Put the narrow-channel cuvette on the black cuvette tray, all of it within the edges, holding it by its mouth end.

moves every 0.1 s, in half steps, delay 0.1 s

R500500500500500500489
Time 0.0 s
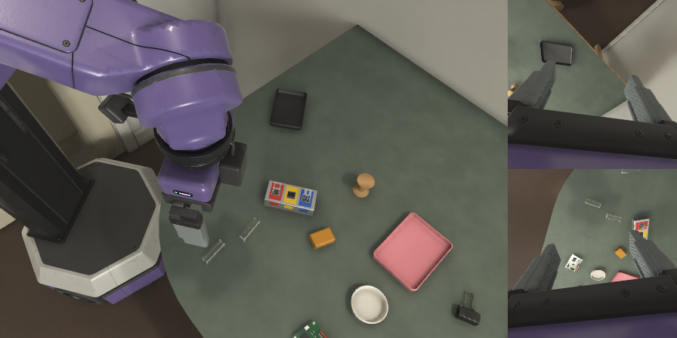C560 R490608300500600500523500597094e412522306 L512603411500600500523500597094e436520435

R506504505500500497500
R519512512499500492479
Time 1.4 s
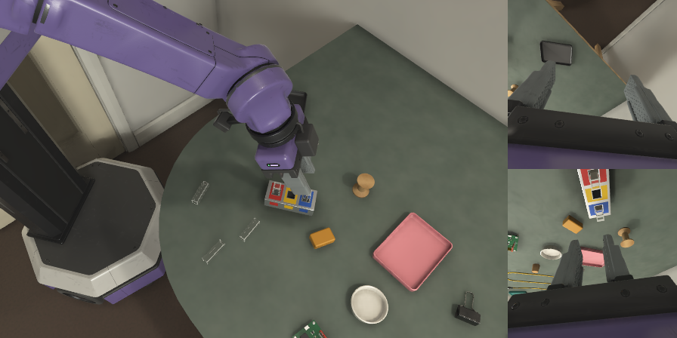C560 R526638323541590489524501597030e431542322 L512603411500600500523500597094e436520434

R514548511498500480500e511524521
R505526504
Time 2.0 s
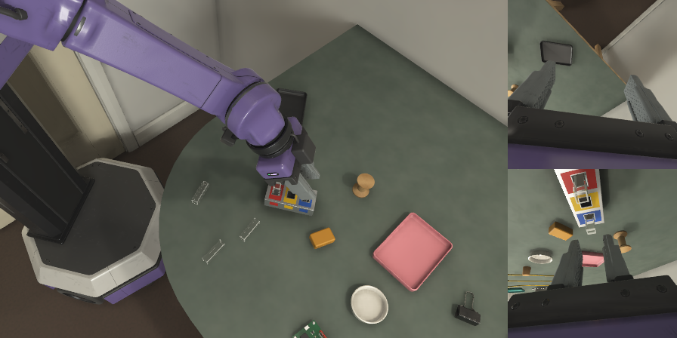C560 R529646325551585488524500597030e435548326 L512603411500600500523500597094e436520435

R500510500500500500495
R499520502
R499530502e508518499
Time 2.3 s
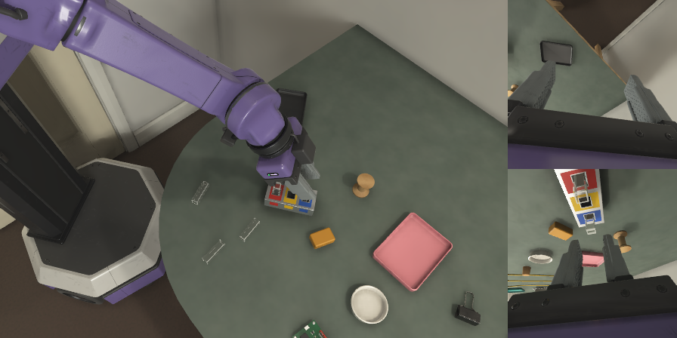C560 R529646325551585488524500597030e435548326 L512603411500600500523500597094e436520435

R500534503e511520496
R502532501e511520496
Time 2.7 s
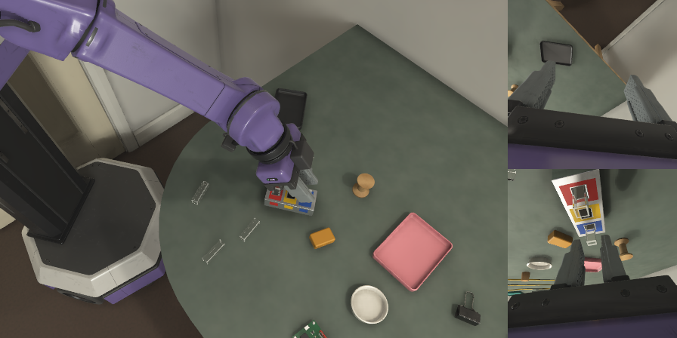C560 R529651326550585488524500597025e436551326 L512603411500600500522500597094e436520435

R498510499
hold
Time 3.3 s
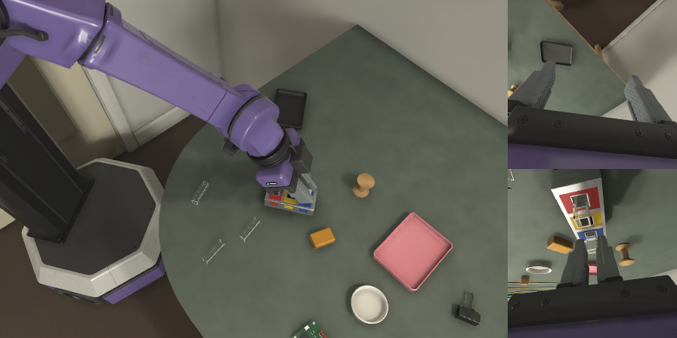C560 R529654325550585488524500597016e437552325 L512603411500600500523500597094e436520434

R500500500500500500497
hold
R500500500500500500497
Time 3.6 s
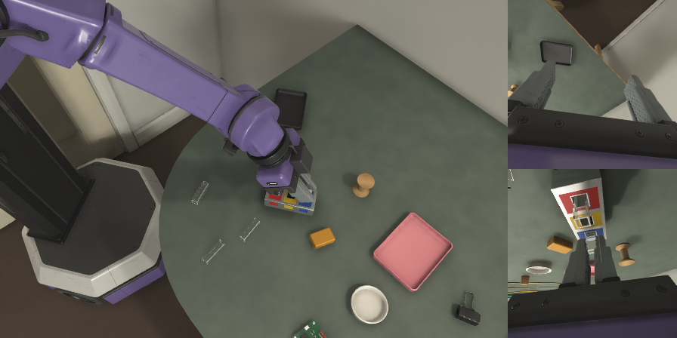C560 R529654326550585488524500597012e437552325 L512603411500600500523500597094e436520434

R500500500500500500497
R500500500500500500497
R500500500500500500497
R500500500500500500497
R500500500500500500497
R500500500500500500497
R500500500500500500497
R500500500500500500497
R500500500500500500497
R500500500500500500497
R500500500500500500497
R500500500500500500497
R500500500500500500497
R500500500500500500497e501500486
R500500500500500500497e503500467
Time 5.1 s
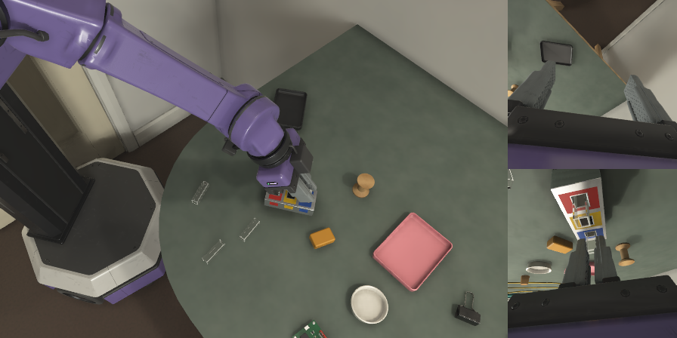C560 R529654326550585488524500597012e437552326 L512603411500600500523500597094e436520434

R498500499500500500497e505502451
R498500499500500500505e506504441
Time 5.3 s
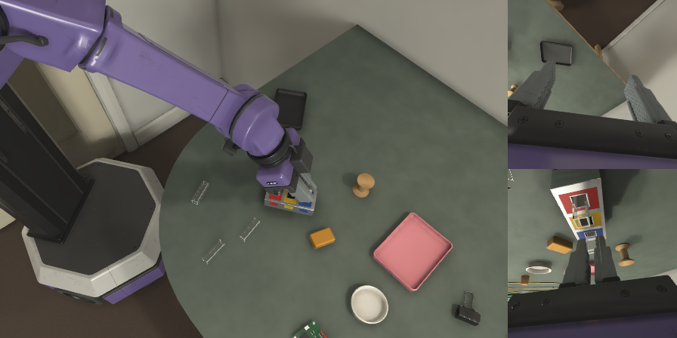C560 R529654326550585487524500597012e437552324 L512603411500600500523500597094e436520435

Re506510434
R500500500e505516428
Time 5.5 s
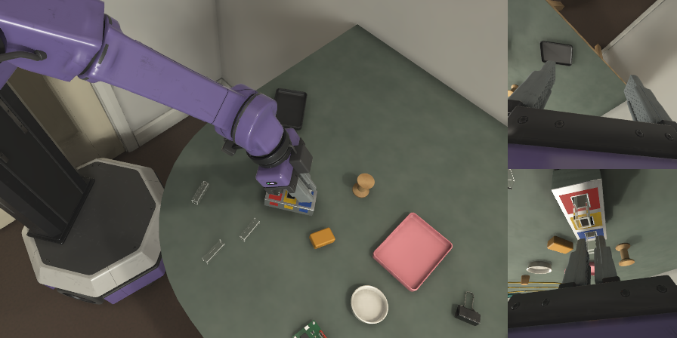C560 R528654326550585487524500597012e438552320 L512603411500600500523500597094e436520435

Re505522422
Re504530417
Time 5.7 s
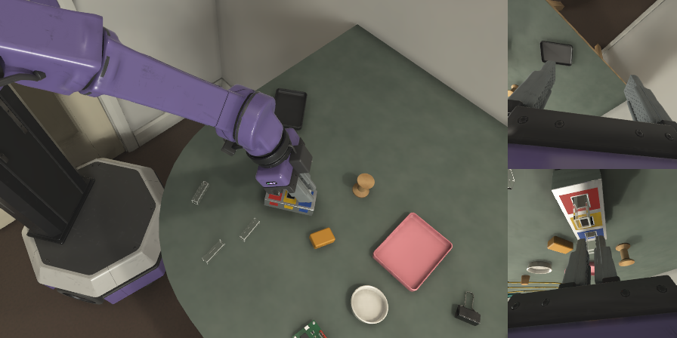C560 R528654326550585487524500597012e438553314 L512603411500600500523500597094e436520435

Re504540414
R501500498501500498500e501548414
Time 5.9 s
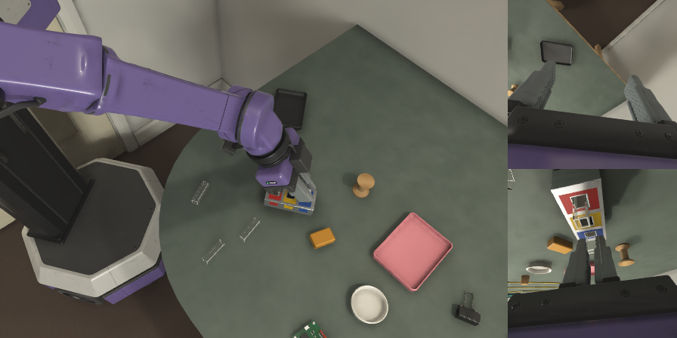C560 R528654326550586487524500597012e439555308 L512603411500600500523500597094e436520435

Re500558419
Re498568422
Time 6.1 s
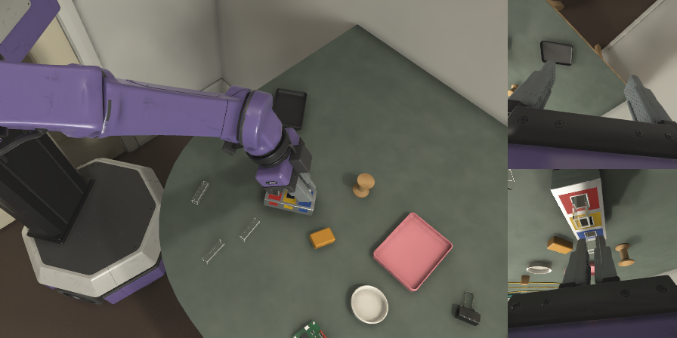C560 R528654326550585487524500597012e439559301 L512603411500600500523500597094e436520435

R502500501e494576427
Re494582437
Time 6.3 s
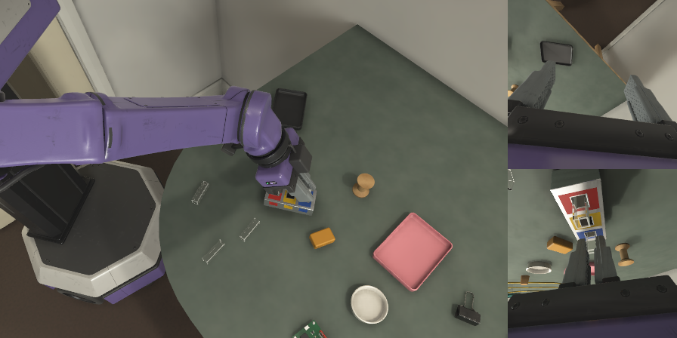C560 R528654326551585488524500597012e439564295 L512603411500600500523500597094e436520435

Re492588445
R502494497e490576457
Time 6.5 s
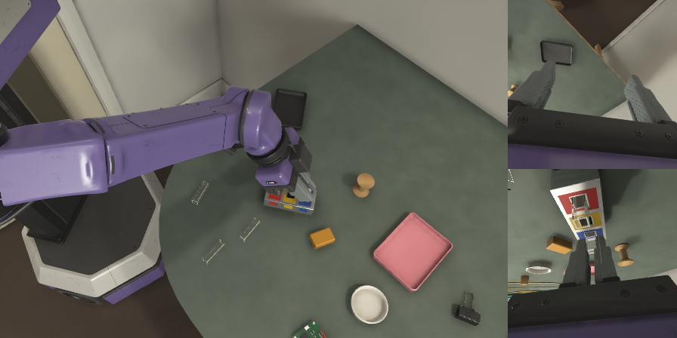C560 R528654326550585488524500597012e439570289 L512603411500600500523500597094e436520435

R501480496e491534473
R501462496e494502485
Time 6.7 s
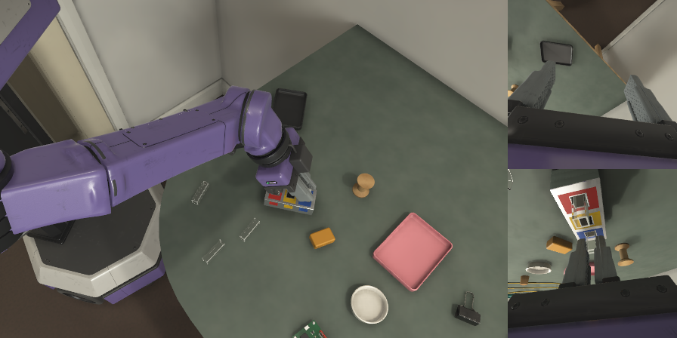C560 R529653326551585488524500597012e438577285 L512603411500600500523500597094e436520435

R500446500
R499434504
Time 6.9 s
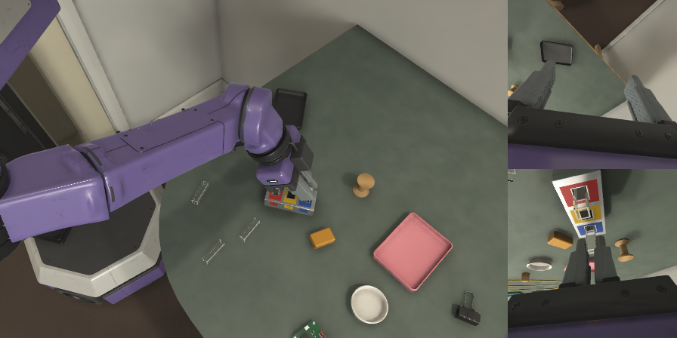C560 R529650325551585488524500597012e437578284 L512603411500600500523500597094e436520435

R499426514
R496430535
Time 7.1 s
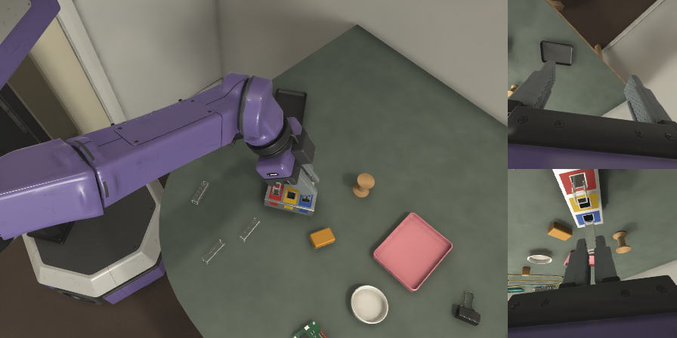C560 R529645326551585488524500597012e437576283 L512603411500600500523500597094e436520435

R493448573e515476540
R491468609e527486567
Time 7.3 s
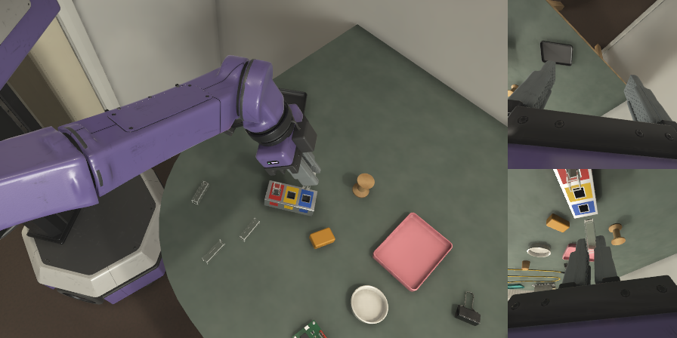C560 R528639328551585488524500597012e437572284 L512603411500600500523500597094e436520435

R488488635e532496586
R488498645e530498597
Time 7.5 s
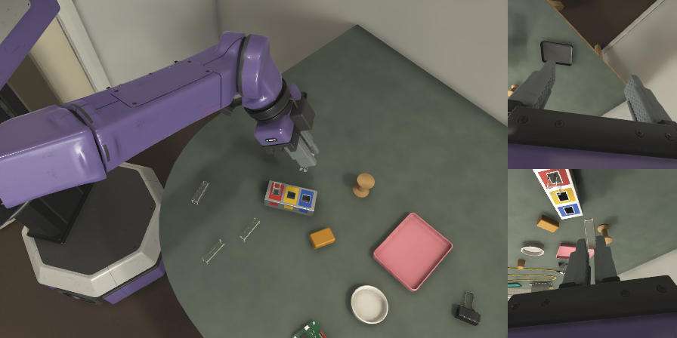C560 R528637337551585488524500597012e438571288 L512603411500600500523500597094e436520434

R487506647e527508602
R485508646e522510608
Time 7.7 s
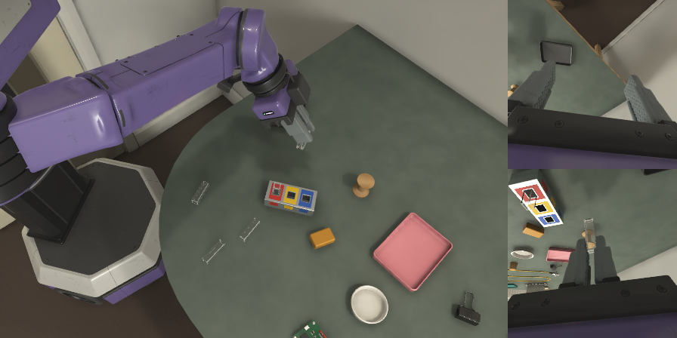C560 R527637349551585487524500597012e441571295 L512603411500600500522500597094e436520434

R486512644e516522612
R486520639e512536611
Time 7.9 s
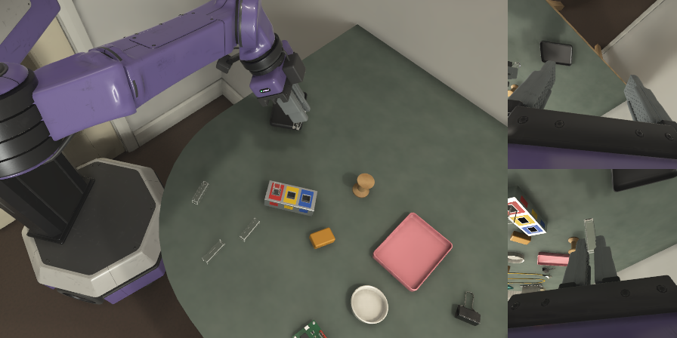C560 R526637360551585487524500597012e443572304 L512603411500600500523500597094e436520434

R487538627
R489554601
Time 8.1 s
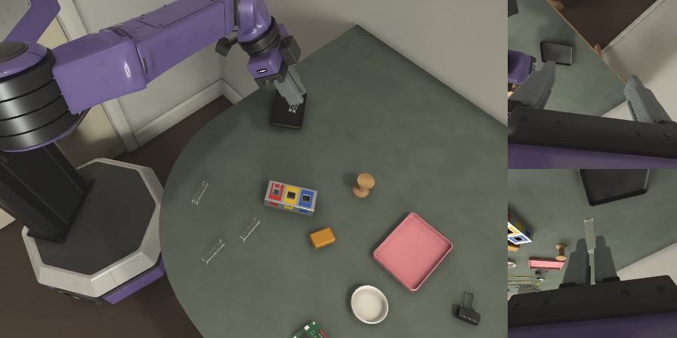C560 R524639372550585487524500597012e444574313 L512603411500600500523500597094e436520434

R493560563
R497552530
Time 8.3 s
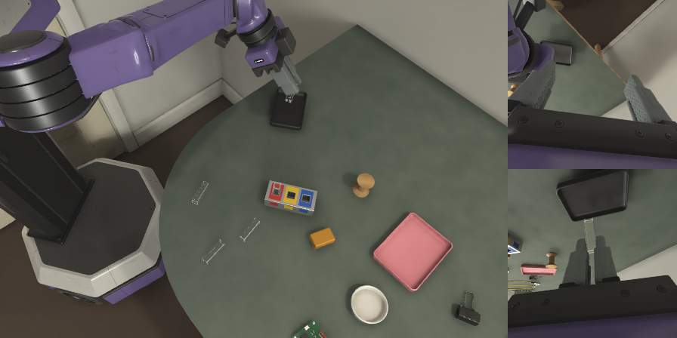C560 R524644380550585487524500597012e444578322 L512603412500600500523500597094e436520434

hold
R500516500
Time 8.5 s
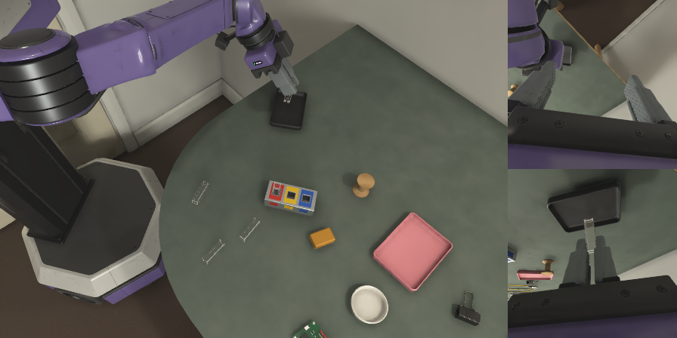C560 R523648382551585487524500597012e444580326 L512603412500600500523500597094e436520434

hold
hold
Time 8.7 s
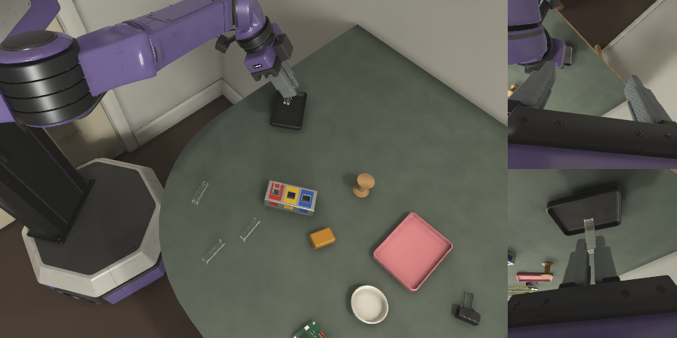C560 R523649382551585488524500597012e444581326 L512603411500600500523500597094e436520434

hold
R496506502498500493500
R492514501497500485500
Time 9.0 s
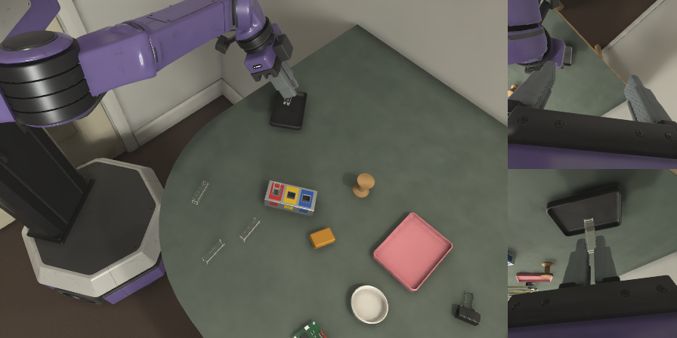C560 R523649382551585488524500597012e444581326 L512603411500600500523500597094e436520435

R490520503494500478500e502502497
R492524501494500478500
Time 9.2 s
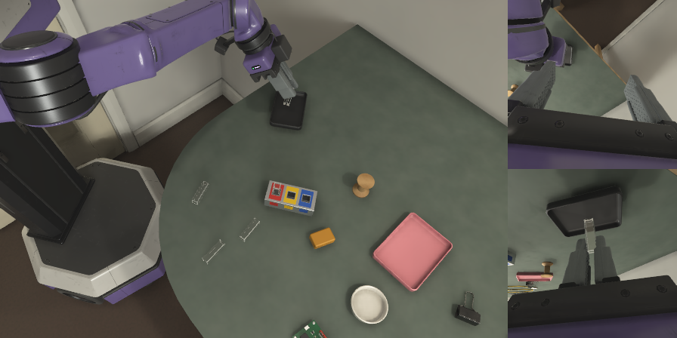C560 R523650382553584487524500597012e444581326 L512603411500600500523500597094e436520435

R496522502495500483500
R497520500
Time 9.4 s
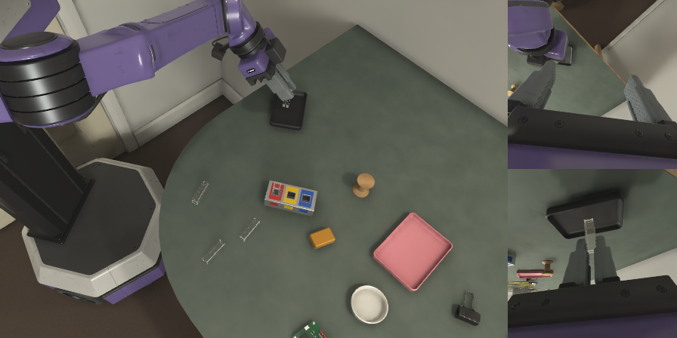C560 R522652382559580486524500597012e444581326 L512603411500600500522500597094e436520435

R500512500
hold
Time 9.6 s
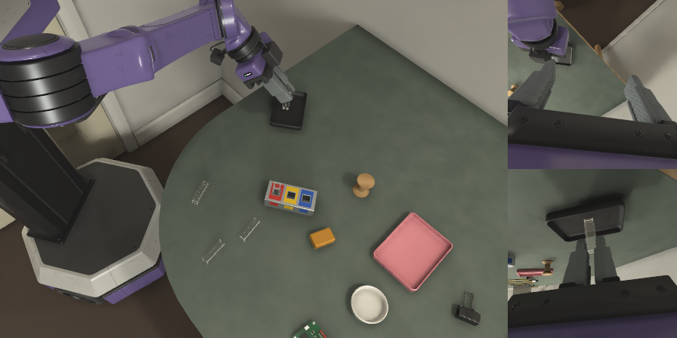C560 R522653383562577485524500597012e444582326 L512603411500600500523500597094e436520435

hold
R500502500500500500528
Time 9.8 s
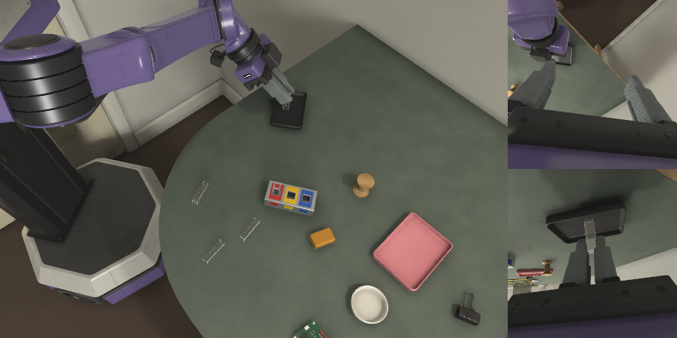C560 R522654383562577485524500597012e444582326 L512603411500600500523500597094e436520434

hold
hold
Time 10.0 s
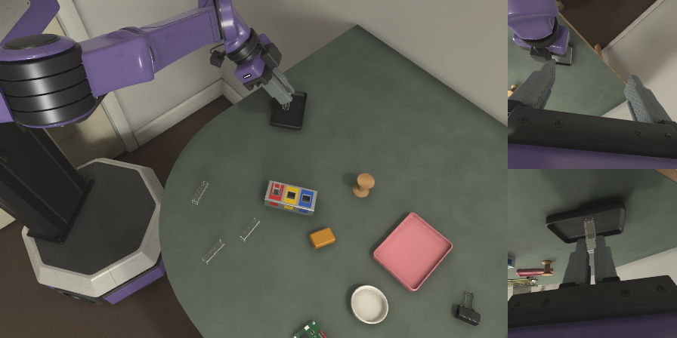C560 R522654383562577485524500597024e444582326 L512603411500600500523500597094e436520434

hold
hold
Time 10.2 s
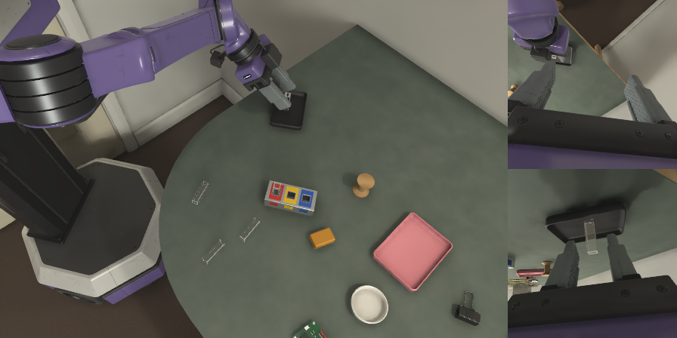C560 R522654383562577485524500597040e444582326 L512603411500600500523500597094e436520434

R500488500
R500474500
R500452500
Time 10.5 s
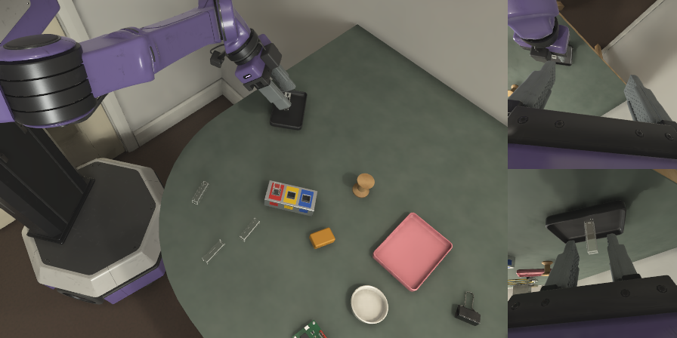C560 R522654383562577485524500597040e444582326 L512603411500600500523500597094e436520434

R498432499
R500418500e496456482
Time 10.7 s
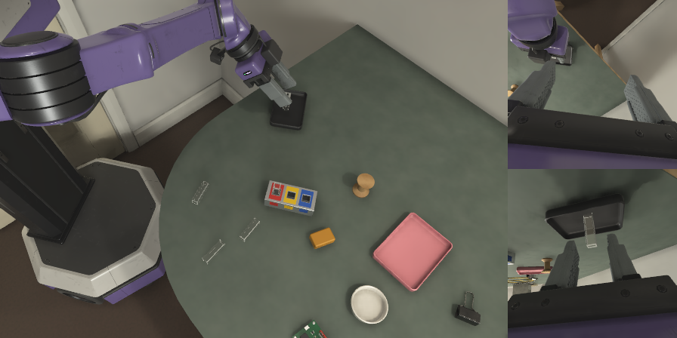C560 R522651383562577485524500597040e444580326 L512603411500600500523500597094e436520434

R498414499e498460483
R500428500
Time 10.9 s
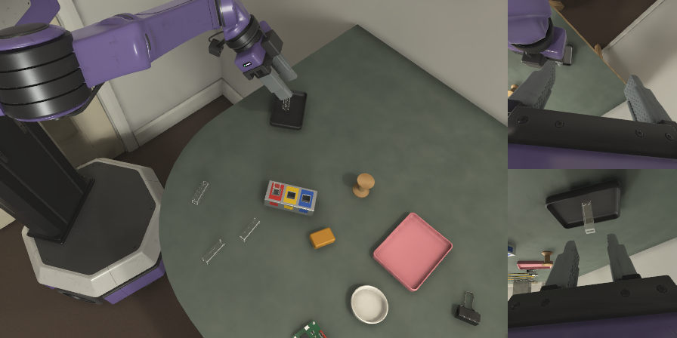C560 R522645383562577485524500597040e444576325 L512603411500600500523500597094e436520434

R500446500
R500470500
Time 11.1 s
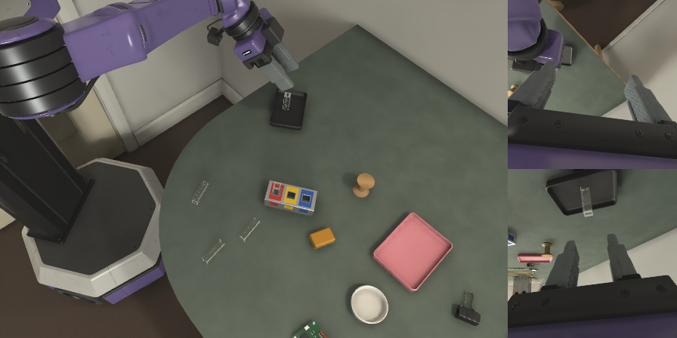C560 R522638383562577485524500597040e444574323 L512603411500600500523500597094e436520435

hold
hold
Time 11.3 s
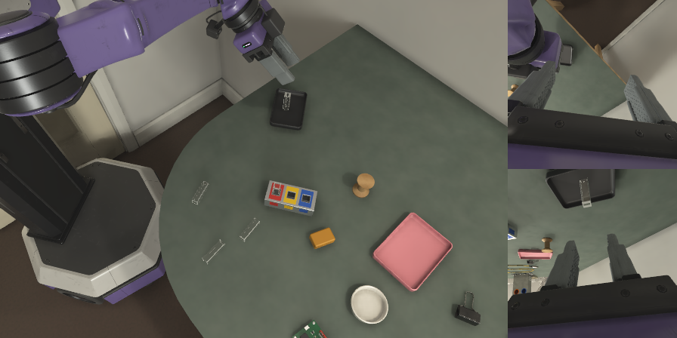C560 R522635383562577485524500597040e443572323 L512603411500600500523500597094e436520435

hold
hold
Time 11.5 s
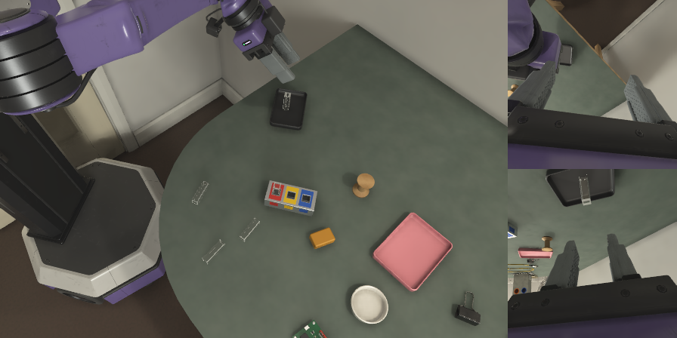C560 R522634383562577485524500597040e443572323 L512603411500600500523500597094e436520435

hold
R500498500
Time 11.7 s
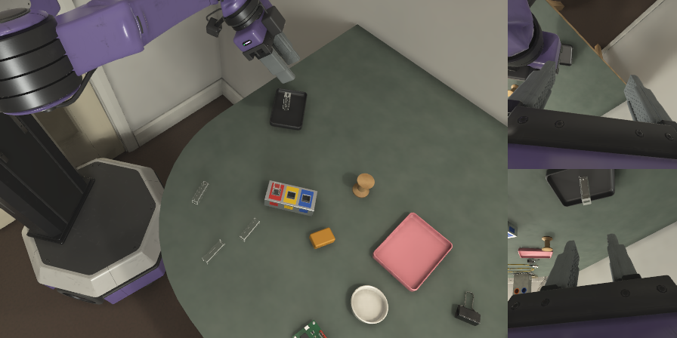C560 R522634383562577485524500597040e443572323 L512603411500600500523500597094e436520435

hold
hold
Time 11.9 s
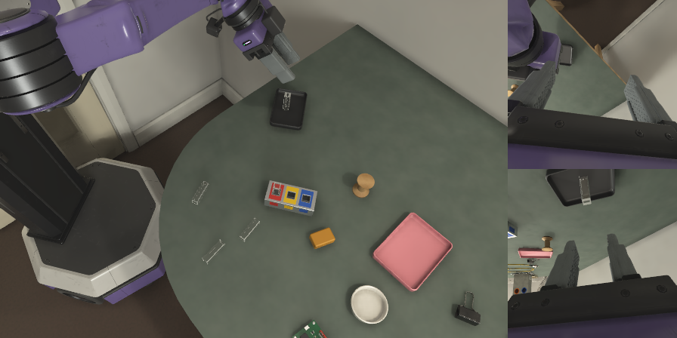C560 R522634383562577485524500597040e443572323 L512603411500600500523500597094e436520435

hold
hold
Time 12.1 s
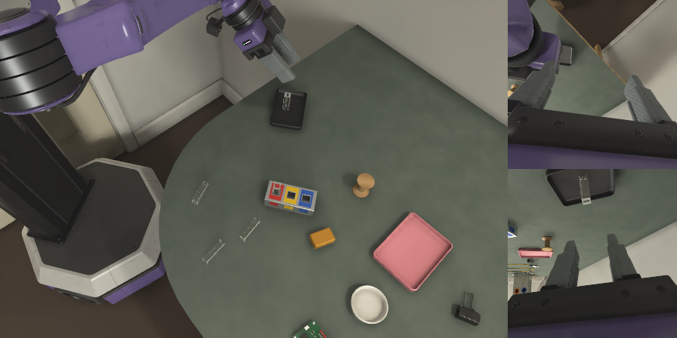C560 R522634383562577485524500597040e443572323 L512603411500600500523500597094e436520435

done
